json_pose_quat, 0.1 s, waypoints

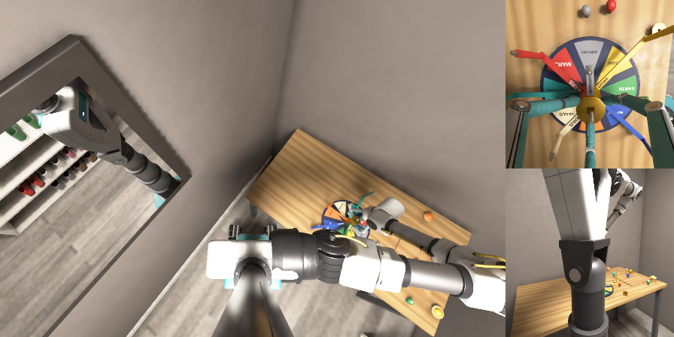R 182 -535 902, 0 0 -100, -37 93 1, 39, tips 0 -23 198, 22 14 199, -23 15 199. Base. Camera 27 -12 2028, 36 1 -93, 1 -100 -1
{"arm": {"position": [0.182, -0.535, 0.902], "rotation": [0.001, 0.189, -0.982, -0.002], "gripper": 0.039, "thumb": [0.000, -0.023, 0.198], "index": [0.022, 0.014, 0.199], "middle": [-0.023, 0.015, 0.199]}, "base": [0.000, 0.000, 0.000]}

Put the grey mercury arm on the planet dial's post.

{"arm": {"position": [0.183, -0.536, 0.903], "rotation": [0.001, 0.197, -0.980, -0.001], "gripper": 0.024, "thumb": [0.000, -0.024, 0.198], "index": [0.022, 0.014, 0.200], "middle": [-0.023, 0.015, 0.200]}}
